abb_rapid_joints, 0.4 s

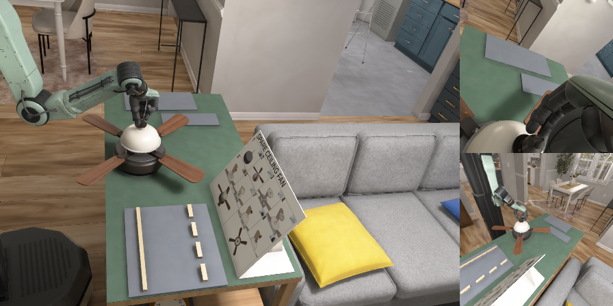R joints 27 9 118 38 -111 -57, 500 -78 213, 0 -1 -100, 67 75 0, 27, tips 19 33 149, 31 80 150, 8 79 150, -13 49 79. Torso joints 804. Base. Camera 172 -1248 1014, 43 68 -60, 89 -42 16
MoveAbsJ [27.3,8.6,117.7,38.2,-110.6,-56.8], vmax, fine, tool0;
g_MoveTo 26.9;
Set_thumb [19.5,33.4,148.8];
Set_index [30.8,79.5,150.0];
Set_middle [8.2,79.3,150.0];
Set_ring [-13.4,48.6,79.5];
Set_torso [803.7];
Set_base [0.0,0.0,0.0];

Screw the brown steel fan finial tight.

MoveAbsJ [27.1,8.1,118.4,37.4,-109.6,-55.2], vmax, fine, tool0;
g_MoveTo 19.4;
Set_thumb [19.3,33.7,148.9];
Set_index [30.8,71.6,150.1];
Set_middle [8.2,72.8,150.0];
Set_ring [-13.3,48.6,79.6];
Set_base [0.1,0.0,0.0];
